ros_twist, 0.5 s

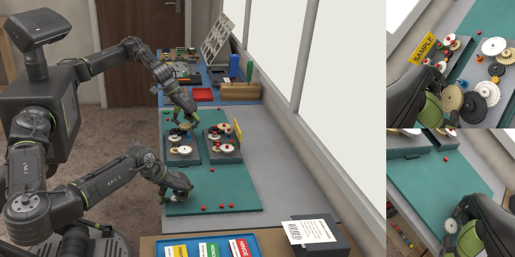R 442 -282 10, -1 0 -100, 94 34 0, 22, tips 17 21 107, 16 73 108, 6 43 74, -10 40 66, -21 39 60. L 501 70 71, -1 0 -100, -87 50 0, 30, tips 15 -16 110, 15 -78 111, 6 -45 62, -10 -42 56, -21 -41 51. Base. Camera 401 -1081 715, 10 87 -49, 99 -10 2

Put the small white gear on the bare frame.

right_twist: {linear: {x: 0.000, y: 0.000, z: 0.000}, angular: {x: 0.00, y: 0.00, z: 0.00}}
right_gripper: {position: 0.014}
right_thumb: {thumb_x: 0.002, thumb_y: 0.010, thumb_z: 0.000}
right_index: {index_x: 0.002, index_y: -0.010, index_z: 0.000}
right_middle: {middle_x: 0.000, middle_y: 0.000, middle_z: 0.000}
right_ring: {ring_x: 0.000, ring_y: 0.000, ring_z: 0.000}
right_little: {little_x: 0.000, little_y: 0.000, little_z: 0.000}
left_twist: {linear: {x: 0.000, y: 0.000, z: 0.000}, angular: {x: 0.00, y: 0.00, z: 0.00}}
left_gripper: {position: 0.015}
left_thumb: {thumb_x: 0.000, thumb_y: 0.000, thumb_z: 0.000}
left_index: {index_x: 0.000, index_y: 0.000, index_z: 0.000}
left_middle: {middle_x: 0.000, middle_y: 0.000, middle_z: 0.000}
left_ring: {ring_x: 0.000, ring_y: 0.000, ring_z: 0.000}
left_little: {little_x: 0.000, little_y: 0.000, little_z: 0.000}
cmd_vel: {linear: {x: 0.000, y: 0.000}, angular: {z: 0.000}}
